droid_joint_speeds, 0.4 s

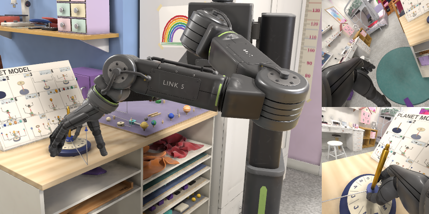R joints 32 18 -48 84 24 -50 55, 568 -6 49, 0 45 -89, 100 1 1, 14, tips 14 21 104, 13 57 105, 5 38 53, -8 36 47, -18 35 43. L joints 115 134 -113 134 66 -62 14, 287 471 216, 0 0 -100, -99 -17 0, 81, tips 13 10 103, 18 -89 104, 3 -90 105, -11 -90 102, -24 -88 86. Torso joints 810. Base. Camera -57 1151 525, 23 -93 -27, -97 -25 2

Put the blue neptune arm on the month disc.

[0.00, 0.00, 0.00, 0.00, 0.00, 0.00, 0.00, 0.76, -0.004, -0.048, 0.011, -0.005, 0.046, 0.012, 0.000, 0.000, 0.000, 0.000, 0.000, 0.000, 0.000, 0.000, 0.000, 0.00, 0.00, 0.00, 0.00, 0.00, 0.00, 0.00, 0.00, 0.000, 0.000, 0.000, 0.000, 0.000, 0.000, 0.000, 0.000, 0.000, 0.000, 0.000, 0.000, 0.000, 0.000, 0.000, 0.000, 0.000, 0.000, 0.000]
